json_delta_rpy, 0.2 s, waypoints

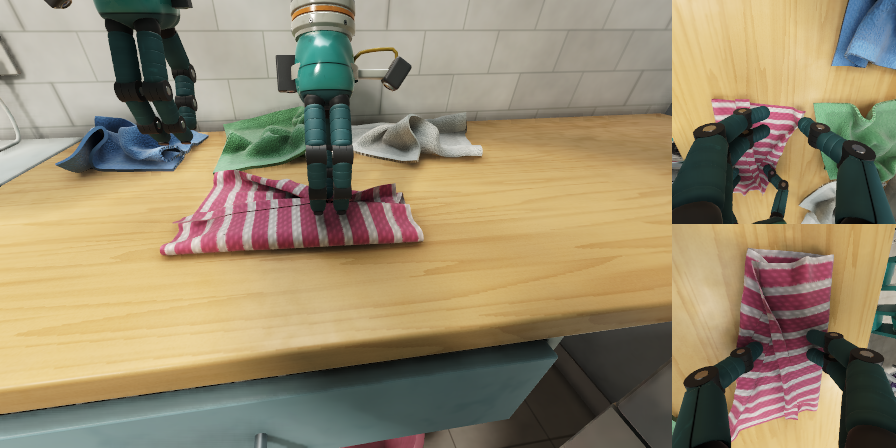R 469 -61 908, -30 4 -95, -95 11 30, 48, tips 0 -32 145, 12 33 147, -12 33 146. L 546 91 970, 0 -1 -100, 99 -11 0, 31, tips 0 24 145, 12 -24 146, -12 -23 146. Base. Head -11 35. Camera 194 -17 1059, 80 -16 -57, -19 -98 0

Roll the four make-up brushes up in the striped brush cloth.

{"right": {"position": {"x": 7.7, "y": -2.5, "z": -1.0}, "rotation": {"roll": 0.0, "pitch": 0.0, "yaw": -0.1}, "grip": 0.40, "thumb": {"thumb_x": 0.0, "thumb_y": -2.1, "thumb_z": 0.2}, "index": {"index_x": 0.0, "index_y": -0.4, "index_z": -0.1}, "middle": {"middle_x": 0.0, "middle_y": -0.4, "middle_z": -0.1}}, "left": {"position": {"x": 0.3, "y": 0.0, "z": 0.0}, "thumb": {"thumb_x": 0.0, "thumb_y": 1.0, "thumb_z": 0.4}, "middle": {"middle_x": 0.0, "middle_y": -0.1, "middle_z": 0.0}}, "base": {"forward": -0.1, "left": -0.2, "turn_left": 0.0}}
